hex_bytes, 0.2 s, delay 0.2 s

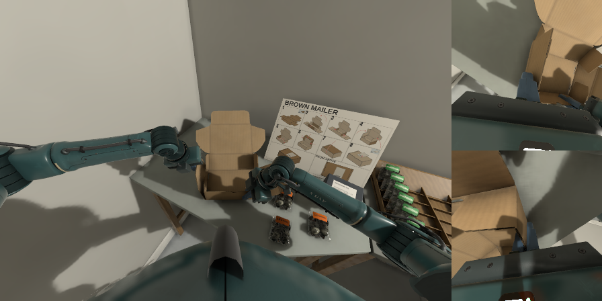R 76 524 307, -41 90 12, 2 14 -99, 3. L -116 428 368, 17 91 38, 98 -19 3, 0. Base. Head 0 43. Camera 561, 0 68 73, 100 0 0

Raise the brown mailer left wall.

800800800800800800FFF7FB5D38295E180E727FFF800800800800800
